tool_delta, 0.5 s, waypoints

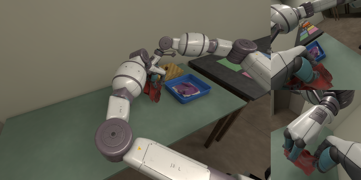R 76 541 758, -1 100 1, -91 0 -42, 0, tips 23 49 151, 30 70 154, 6 70 153. L 118 541 670, 0 100 -1, -90 0 -43, 0, tips 21 -46 152, 31 -66 154, 6 -67 155. Base. Camera 773, -4 65 76, 100 5 0

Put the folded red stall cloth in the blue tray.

R480300518499500500500t502520492i499485494m501495498 L480301517500500500499t503478492i499516493m500509496 B500500500
